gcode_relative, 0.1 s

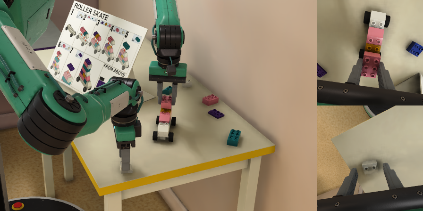R 404 -175 35, 1 2 -100, -27 96 1, 54. L 497 85 92, 0 1 -100, -100 2 0, 30. Base. Camera 585 -1294 799, -7 88 -47, 100 10 3

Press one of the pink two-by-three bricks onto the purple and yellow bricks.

T1 G91 G1 X0.3 Y-0.2 Z-2.8
T2 G91 G1 X0.9 Y0.0 Z-1.4 A0.0 B0.0 C0.0 S0.0
